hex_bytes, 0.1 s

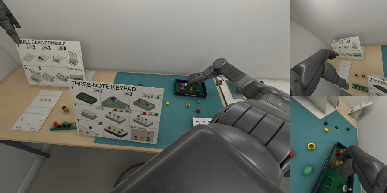R 302 610 527, -1 100 1, -99 -1 17, 6, tips 16 32 124, 16 60 125, 6 45 63, -10 42 56, -22 41 51. L -400 176 388, 0 100 0, 57 0 -82, 96, tips 15 12 123, 21 -106 124, 4 -106 125, -13 -107 122, -28 -104 102. Base. Head -35 52. Camera 644, 0 79 61, 100 0 0

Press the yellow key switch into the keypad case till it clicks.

7FF7FF81E800800800FFF800800800800800800800800800800800800800800800800800800800800800000800800800800800800800800800800800800800800800800800800800800
